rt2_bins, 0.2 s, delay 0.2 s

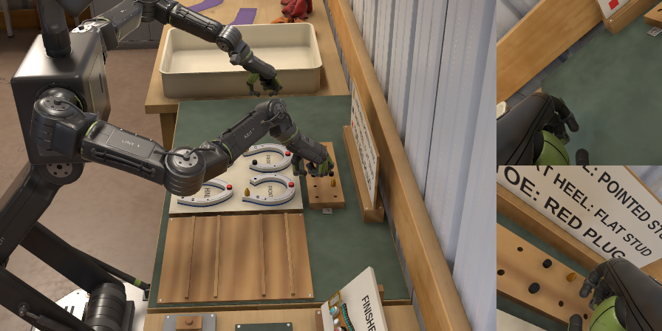R 644 -92 45, 0 -1 -100, 99 -11 0, 13, tips 17 27 107, 18 67 108, 7 43 74, -10 41 66, -21 39 59. L 537 380 43, 0 -2 -100, -100 1 0, 13, tips 17 -27 106, 17 -67 108, 6 -43 74, -10 -40 66, -21 -39 59. Base. Camera 483 -1626 1076, 0 84 -54, 100 -2 -4

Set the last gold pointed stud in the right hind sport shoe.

0 140 130 116 128 127 130 220 128 128 128 128 128 128 128 128 128 128 128 128 128 128 128 128 128 128 128 128 128 220 128 128 128 128 128 128 128 128 128 128 128 128 128 128 128 128 128 128
